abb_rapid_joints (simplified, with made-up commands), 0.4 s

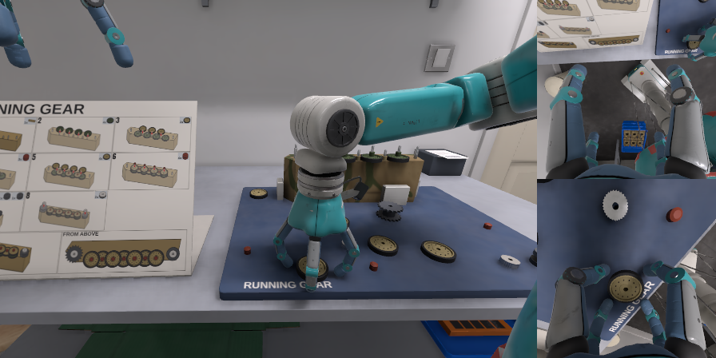R joints 34 70 -53 133 -115 85 124, 300 -302 828, 0 0 -100, -54 84 0, 63, tips 0 -38 123, 38 0 123, 0 38 123, -38 0 123. L joints 110 19 -71 75 -73 97 -10, 415 -52 1112, 0 0 -100, 0 -100 0, 126, tips 0 73 123, 73 0 123, 0 -73 123, -73 0 123. Torso joints 445. Base. Head -43 21. Camera 145 -63 1077, 68 -64 -36, -68 -73 0
T_ROB_R: MoveAbsJ [33.7,70.4,-52.9,133.4,-114.6,85.2,123.9], v10, fine, tool0;
T_ROB_R: g_MoveTo 62.6;
T_ROB_R: Set_thumb [0.0,-38.1,123.0];
T_ROB_R: Set_index [38.3,0.0,122.8];
T_ROB_R: Set_middle [0.0,37.9,122.8];
T_ROB_R: Set_ring [-37.7,0.0,122.9];
T_ROB_L: MoveAbsJ [109.6,19.1,-70.5,74.8,-73.1,96.5,-9.9], v10, fine, tool0;
T_ROB_L: g_MoveTo 126.1;
T_ROB_L: Set_thumb [0.0,72.7,123.1];
T_ROB_L: Set_index [72.8,0.0,123.1];
T_ROB_L: Set_middle [0.0,-72.8,123.1];
T_ROB_L: Set_ring [-72.8,0.0,123.1];
Set_torso [445.0];
Set_base [0.0,0.0,0.0];
Set_head [-42.9,21.0];

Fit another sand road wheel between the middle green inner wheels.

T_ROB_R: MoveAbsJ [33.8,70.5,-52.8,133.6,-114.5,85.4,124.1], v10, fine, tool0;
T_ROB_R: g_MoveTo 52.7;
T_ROB_R: Set_thumb [0.0,-33.1,123.0];
T_ROB_R: Set_index [33.3,0.0,122.8];
T_ROB_R: Set_middle [0.0,32.9,122.8];
T_ROB_R: Set_ring [-33.1,0.0,122.9];
Set_base [-0.1,0.0,0.0];
